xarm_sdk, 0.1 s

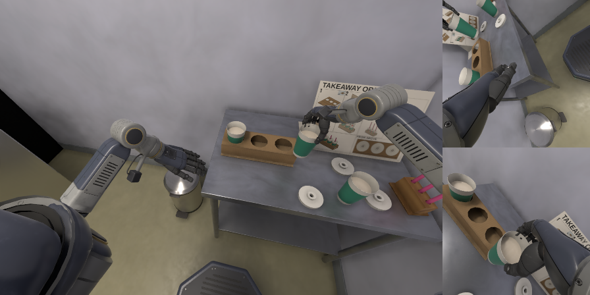R 606 -203 204, 0 0 -100, 93 36 0, 68, tips 15 9 125, 21 92 126, 4 92 126, -13 89 122, -28 90 109. L 405 251 101, 11 22 -97, -25 95 19, 29, tips 56 -104 74, 27 -143 97, 5 -153 101, -18 -145 97, -40 -123 85. Base. Camera 109 16 648, 63 14 -77, 21 -98 0
right.set_servo_cartesian([606.4, -203.3, 204.3, -179.9, -0.1, 111.2])
right.set_gripper_position(604)
right.move_thumb(14.7, 8.7, 124.6)
right.move_index(21.2, 92.2, 125.7)
right.move_middle(3.8, 91.8, 125.6)
right.move_ring(-12.8, 88.6, 121.6)
right.move_little(-27.5, 90.4, 108.8)
left.set_servo_cartesian([405.3, 250.7, 101.2, 169.1, 9.1, -166.8])
left.set_gripper_position(260)
left.move_thumb(55.6, -103.8, 74.1)
left.move_index(27.0, -143.0, 96.7)
left.move_middle(4.7, -153.4, 101.5)
left.move_ring(-17.5, -145.2, 97.4)
left.move_little(-39.8, -122.9, 85.4)
base.move(0.0, 0.0, 0.0)

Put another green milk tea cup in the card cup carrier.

right.set_servo_cartesian([621.3, -156.2, 205.8, -179.8, -0.1, 114.2])
right.set_gripper_position(474)
right.move_thumb(15.9, 23.4, 123.8)
right.move_index(20.8, 83.2, 126.3)
right.move_middle(3.9, 87.2, 125.4)
right.move_ring(-12.7, 88.8, 121.6)
right.move_little(-27.4, 90.5, 109.0)
left.set_servo_cartesian([404.7, 250.5, 101.5, 169.1, 9.2, -166.8])
left.set_gripper_position(261)
left.move_index(27.1, -142.7, 97.5)
left.move_middle(4.7, -152.8, 101.8)
left.move_ring(-17.4, -144.6, 96.7)
base.move(0.2, 0.0, 0.0)
